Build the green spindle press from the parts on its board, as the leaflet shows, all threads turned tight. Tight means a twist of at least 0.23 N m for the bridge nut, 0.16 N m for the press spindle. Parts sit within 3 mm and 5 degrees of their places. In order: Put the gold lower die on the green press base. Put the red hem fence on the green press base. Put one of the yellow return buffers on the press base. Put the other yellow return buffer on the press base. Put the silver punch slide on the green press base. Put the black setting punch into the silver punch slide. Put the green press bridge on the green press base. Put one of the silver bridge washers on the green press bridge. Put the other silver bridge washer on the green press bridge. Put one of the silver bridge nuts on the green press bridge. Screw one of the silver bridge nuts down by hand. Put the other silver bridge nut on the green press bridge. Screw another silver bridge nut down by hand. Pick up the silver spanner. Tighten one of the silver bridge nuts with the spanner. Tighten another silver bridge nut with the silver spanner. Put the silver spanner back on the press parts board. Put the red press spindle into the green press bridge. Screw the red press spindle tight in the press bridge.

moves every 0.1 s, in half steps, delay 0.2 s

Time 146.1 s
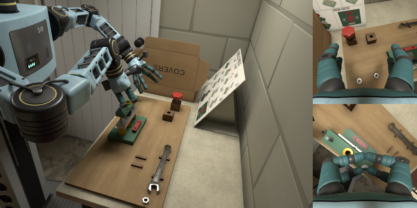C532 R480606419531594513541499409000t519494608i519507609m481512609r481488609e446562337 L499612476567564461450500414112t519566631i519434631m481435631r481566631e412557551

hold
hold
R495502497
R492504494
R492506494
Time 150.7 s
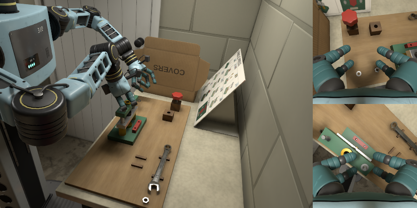C532 R479608418532594514541499409029t519477609i519523609m481525609r481475609e445564336 L496619479559575469457497410048t519529614i519465620m481469617r481531617e414559551

R562494372509530456500r500501500 L490526511506490515500i500502497m500502498r500498498
R566516363512532451500 L490526511506490515500t500498499i500503499m500502499r500498499
R567532361512532451500 L490526511508490516500t500497498i500504498m500505497r500495497
R566540365514530451500 L491526513508488514500t500499500i500500499m500500499r500500499
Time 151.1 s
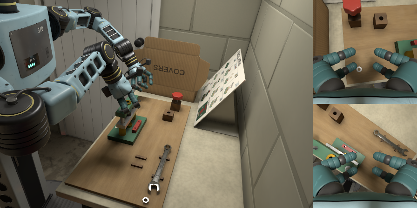C532 R485603408545588513532497405030t519477609i519523609m481523609r481476609e439562325 L495622481554580474462496408034t519525610i519475610m481475610r481525610e415560550

R555544387512524458500 L490524511508488514500i500501500m500499500r500499500
R541540413510518466500e438514460 L490526511506488515500i500499501m500499501r500501501
R523530446 L491526513506490515500
R509516473 L491526513506490515500
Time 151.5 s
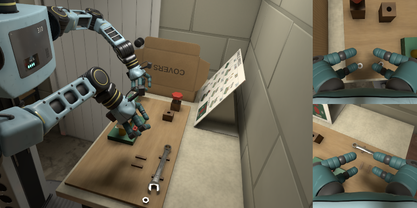C532 R497607387568573509515499401030t519477609i519523609m481523609r481477609e424566312 L494627483549585480468496405030t519523609i519477609m481477608r481523608e418561549

L491524513508488514500
L491524513508488514500
R498500499499500498500 L489522513508488514500
L489522513508490514500
